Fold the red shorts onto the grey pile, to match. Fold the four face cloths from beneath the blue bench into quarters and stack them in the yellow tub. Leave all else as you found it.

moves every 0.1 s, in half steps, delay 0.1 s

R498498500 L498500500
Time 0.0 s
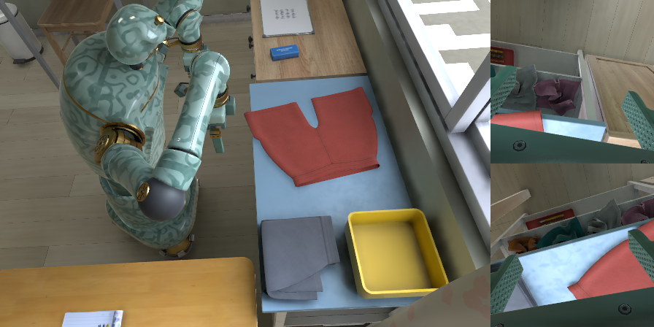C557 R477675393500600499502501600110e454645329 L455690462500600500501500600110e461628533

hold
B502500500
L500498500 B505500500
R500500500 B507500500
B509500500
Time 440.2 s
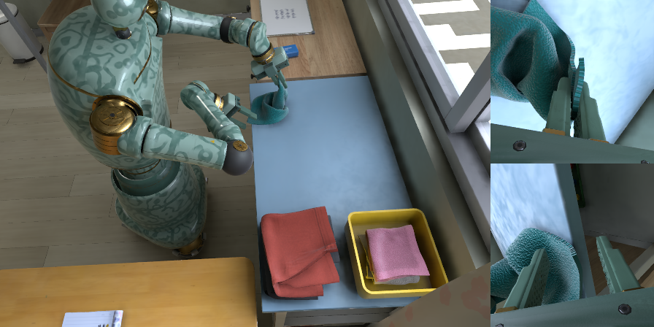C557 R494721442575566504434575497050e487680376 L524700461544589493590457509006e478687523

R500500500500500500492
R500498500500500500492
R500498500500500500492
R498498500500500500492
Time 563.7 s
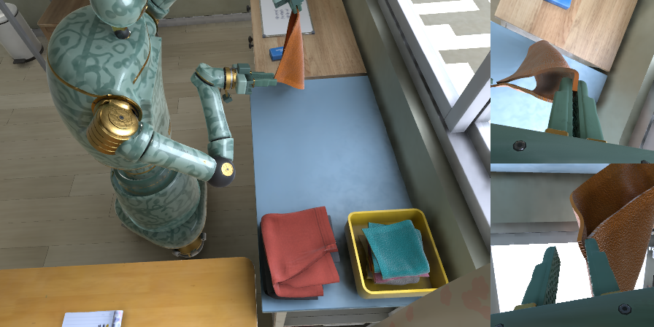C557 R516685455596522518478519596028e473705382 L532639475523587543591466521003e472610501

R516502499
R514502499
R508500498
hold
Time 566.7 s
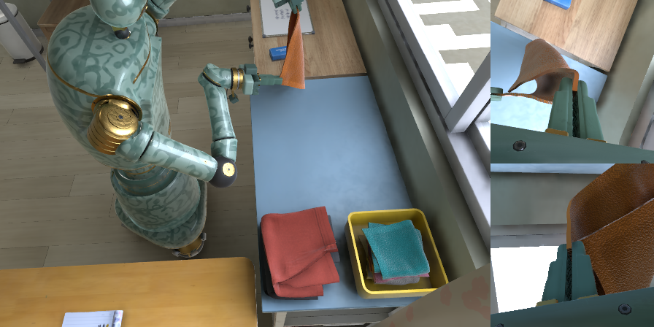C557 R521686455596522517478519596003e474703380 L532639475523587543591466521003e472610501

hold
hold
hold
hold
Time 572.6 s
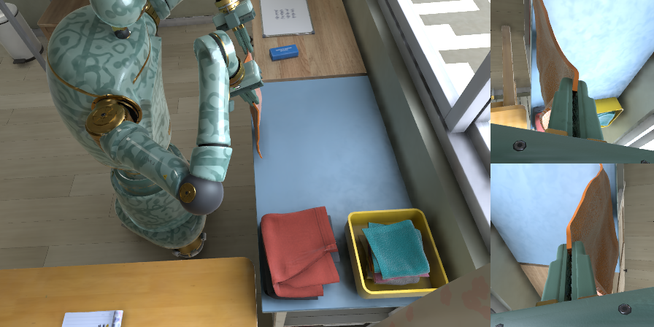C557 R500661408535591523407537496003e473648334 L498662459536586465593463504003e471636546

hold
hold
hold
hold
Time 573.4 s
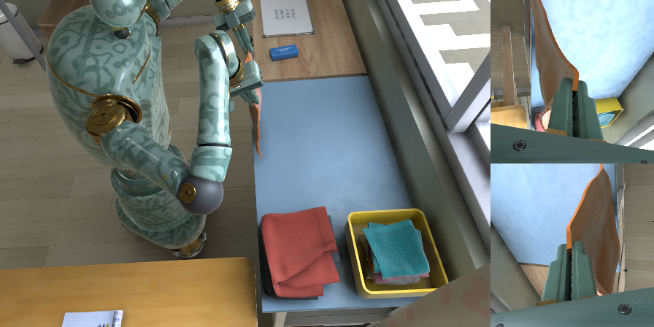C557 R500661408535591523407537496003e473648334 L498662459536586465593463504003e471636546

hold
hold
hold
hold
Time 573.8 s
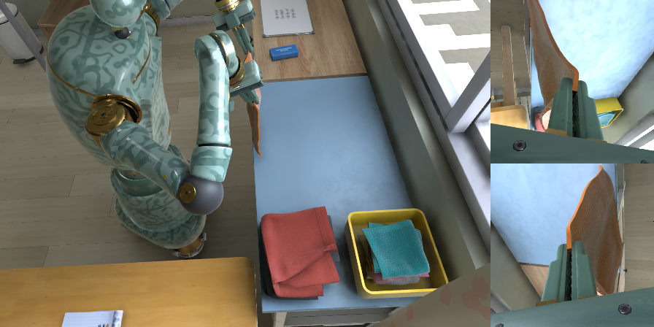C557 R500661408535591523407537496003e473648334 L498662459536586465593463504003e471636546

hold
hold
hold
hold
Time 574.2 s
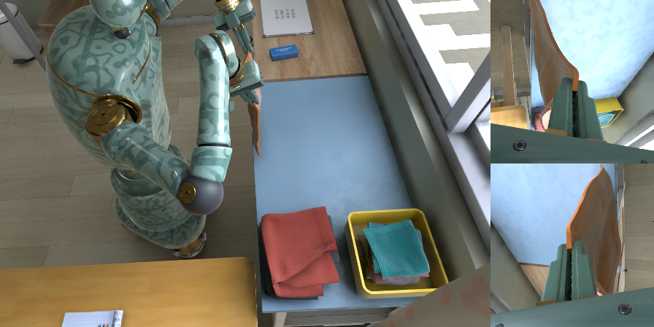C557 R500661408535591523407537496003e473648334 L498662459536586465593463504003e471636546

hold
hold
hold
hold
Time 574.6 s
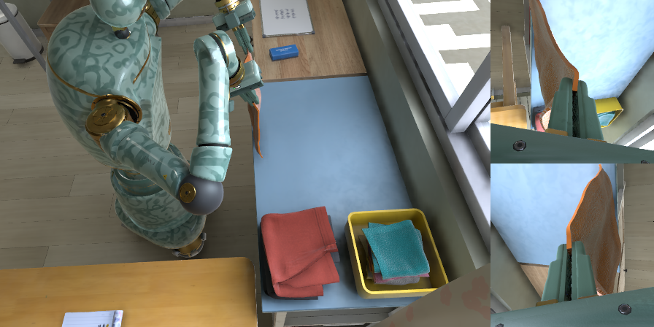C557 R500661408535591523407537496003e473648334 L498662459536586465593463504003e471636546

hold
hold
hold
hold
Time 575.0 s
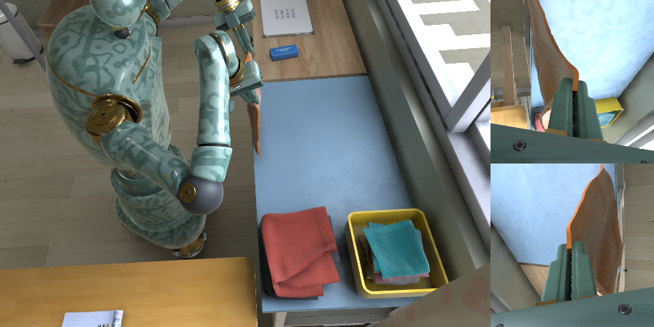C557 R500661408535591523407537496003e473648334 L498662459536586465593463504003e471636546

hold
hold
hold
hold
R488516498500498504500 L488516500498502504500e502516504
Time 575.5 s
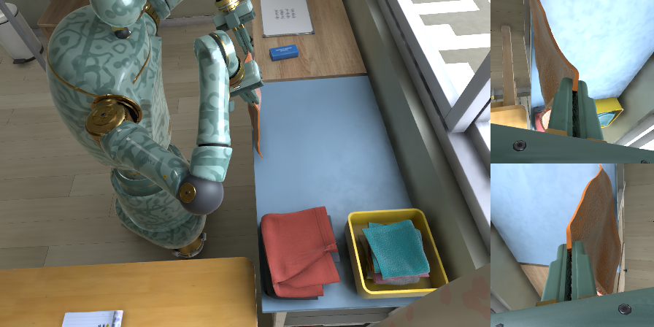C557 R500661408535591523407537496003e473648334 L498662459536586465593463504003e471636546

R476534493500500508500 L476532499498502506500e504526502
R470542493500500508500 L470542499500500508500
R472542493500500508500 L472542499502500508500
R480548493500500508500 L480550499500500508500
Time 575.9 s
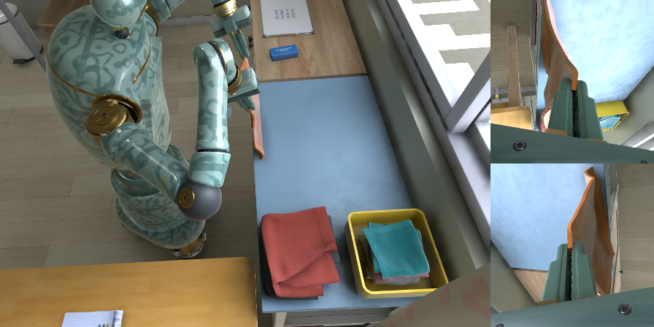C557 R497666407532592523406534496003e471651332 L494667459533587464594466504003e472640547

R490556496500500508500e494544494 L492556500500500508500
R496560498500500506500 L496558500500500508500
R500558498500498504500 L500558500
R516552499 L516552501500500500500
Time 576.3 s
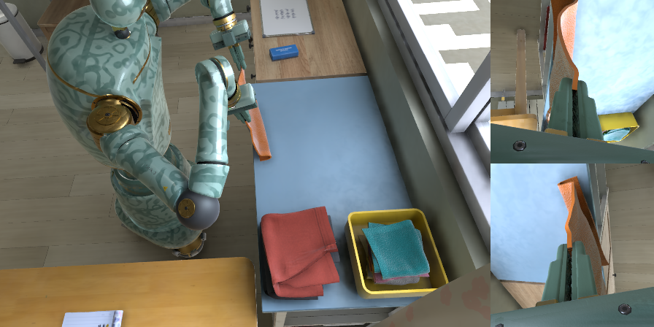C557 R494678406527593523404529496003e470660330 L492679458528589464596471505003e472647548

R534548501498500498500 L536546501500500496500
R546544502498500494500 L548542504500500494500
R548544502500500492500 L548542504500500492500
R546542502500500492500 L546542502500500492500
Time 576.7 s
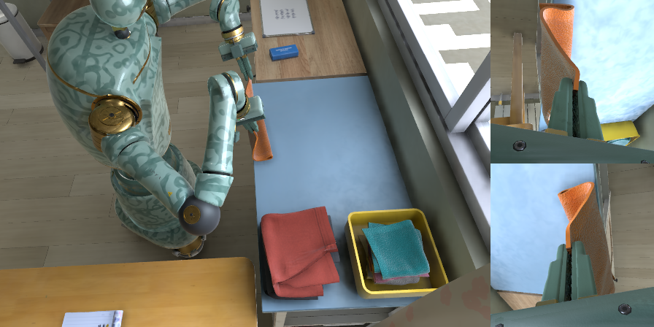C557 R500688406528593523405530495003e469669331 L498689459529589464595470504003e473656548

R546540502500500492500e497552518 L548540502500500494500
R552530500500500492500 L554528502500500494500
R556518502500500492500 L558514502498500492500
R558508502500500492500 L560506502498500492500
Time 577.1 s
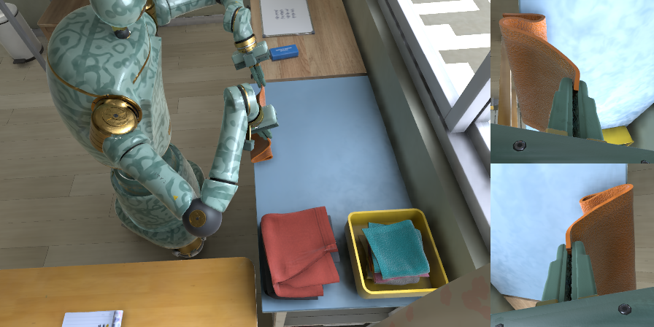C557 R511696406533592523406535495003e468679334 L508697459533587465594466504003e473663547

R558506502500500492500 L560506502500500492500
R558508502500500492500 L560508502500500492500
R558508502500500492500e511524528 L560506500500500492500
R556506504500500492500e511524530 L560506502500498492500
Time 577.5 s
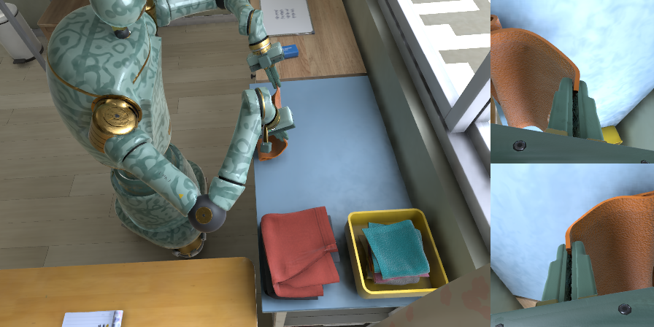C557 R523698407537590524408539496003e471683339 L521699460537586465592461504003e474666545

R556504502500500492500 L558506502500498492500
R556496502500500490500 L556498502500500490500
R554490502500500490500 L556490502500500490500
R554486504500500490500 L554486502498500490500
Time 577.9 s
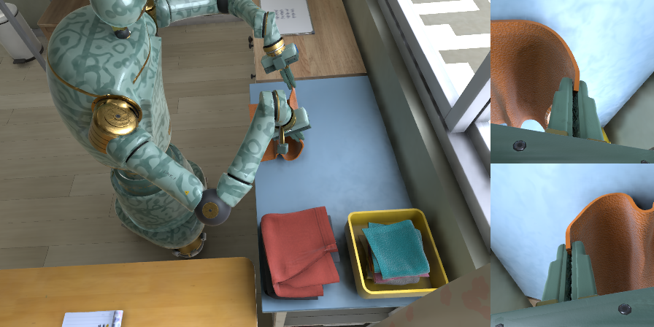C557 R535699407541588524410543496003e473687345 L533700460542584465590457504003e476668541

R554484502500500490500 L554486502500500490500
R552484502500500490500 L552486502500500490500
R552484502500500490500 L552484502500500490500
R552486502500500490500 L554486502500500490500
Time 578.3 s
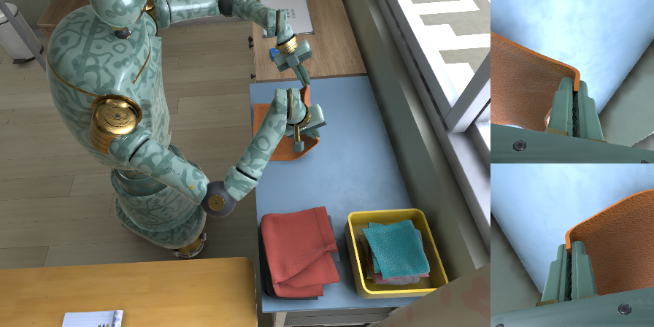C557 R546697408546585524413549496003e476686350 L545698461547581465587451504003e478668537

R552484504500500490500 L554486502500500490500
R552484504500500490500 L554486502500498490500
R548484502500500490500 L550486502500498490500
R530488501 L530490501
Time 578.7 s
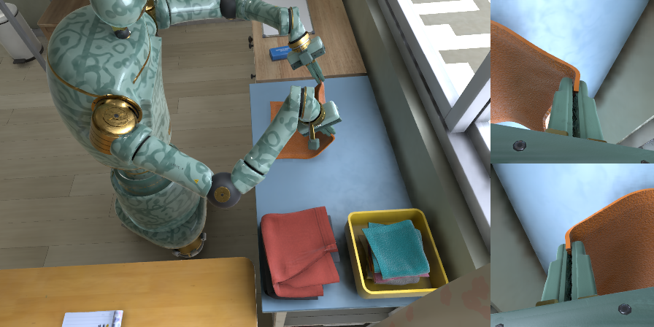C557 R557695408551582524416554496003e480684355 L556695461552578466584446504003e480668532

R512494500
hold
R498498502500500498500
R498498500
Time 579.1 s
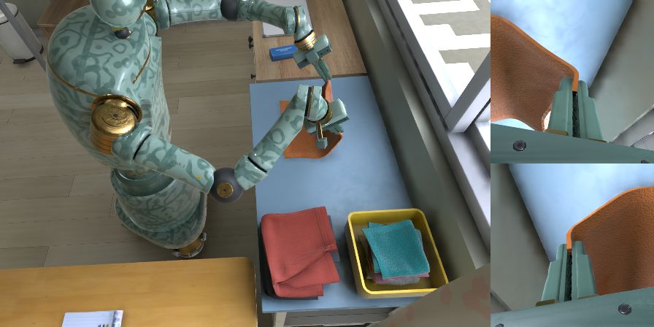C557 R562693408553581524417556496003e481683358 L560694462554577466583444504003e481667530

hold
L498498500500500498500
hold
hold
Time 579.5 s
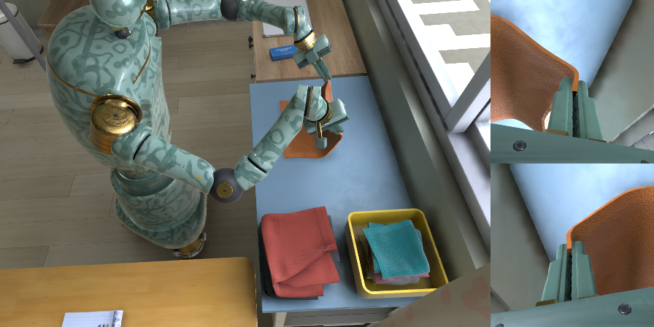C557 R562693408554581524417556496003e481683357 L560694462554577466582444504003e481668530

hold
R482500499500500496500e490516494 L484500499498500496500
R466502501500500492500 L468502501498500492500
R458502500500500490500 L458502500500500492500
R460502498500500492500 L458502500500500492500
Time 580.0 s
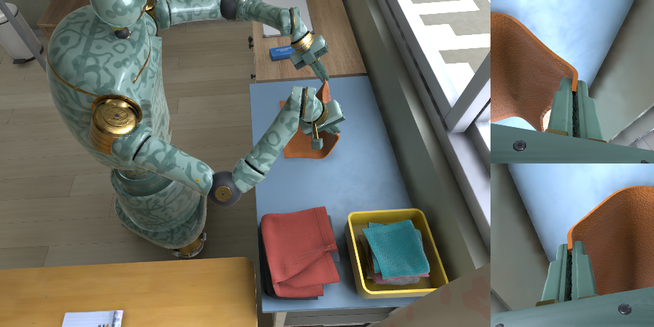C557 R558694408556579524419558496003e479686356 L557695462556575465581441504003e479669533

R464510499500500492500 L464510501500500492500
R468518499500500492500 L468516501500500492500
R470522501502500492500 L468520499500500492500
R470522499500500492500 L468522501500500492500
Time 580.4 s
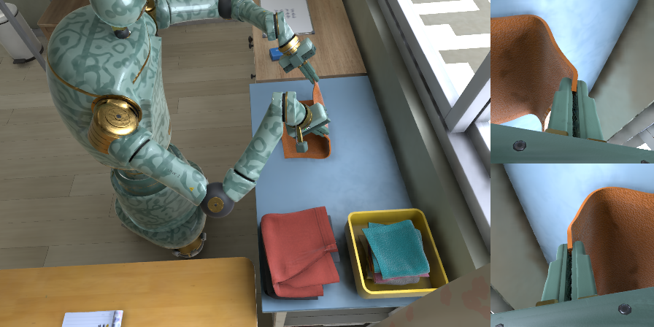C557 R551696408561576524423563496003e474691350 L550697462560572466577437504003e476672538

R468520499500500492500 L470522501500502492500
R468520501500500492500 L470522501500500492500
R470520501500500492500 L470522501500500490500
R470522499500500492500 L470520501500500490500
